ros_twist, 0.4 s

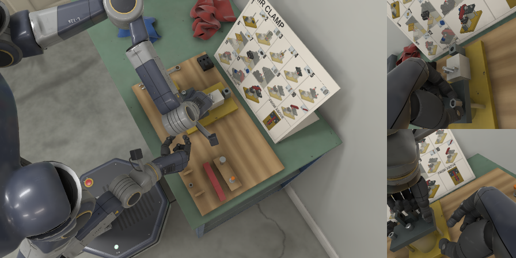R 373 -89 139, 50 73 -47, 83 -57 0, 10, tips 15 29 124, 15 64 125, 6 43 74, -10 40 66, -21 39 59. L 466 -40 119, -9 20 -98, -92 -39 0, 3, tips 15 -34 125, 15 -61 125, 7 -44 75, -10 -40 66, -21 -39 59. Base. Camera 267 -411 1049, 16 33 -93, 88 -48 -2

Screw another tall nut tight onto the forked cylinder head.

right_twist: {linear: {x: 0.000, y: 0.000, z: 0.000}, angular: {x: 0.00, y: 0.00, z: 0.00}}
right_gripper: {position: 0.010}
right_thumb: {thumb_x: 0.000, thumb_y: 0.000, thumb_z: 0.000}
right_index: {index_x: 0.000, index_y: 0.000, index_z: 0.000}
right_middle: {middle_x: 0.000, middle_y: 0.000, middle_z: 0.000}
right_ring: {ring_x: 0.000, ring_y: 0.000, ring_z: 0.000}
right_little: {little_x: 0.000, little_y: 0.000, little_z: 0.000}
left_twist: {linear: {x: -0.003, y: 0.000, z: -0.001}, angular: {x: -0.01, y: 0.01, z: -1.73}}
left_gripper: {position: 0.000}
left_thumb: {thumb_x: 0.005, thumb_y: -0.028, thumb_z: -0.010}
left_index: {index_x: 0.006, index_y: 0.023, index_z: -0.009}
left_middle: {middle_x: 0.000, middle_y: 0.000, middle_z: -0.008}
left_ring: {ring_x: 0.000, ring_y: 0.000, ring_z: -0.006}
left_little: {little_x: 0.001, little_y: 0.000, little_z: -0.004}
cmd_vel: {linear: {x: 0.000, y: 0.000}, angular: {z: 0.000}}
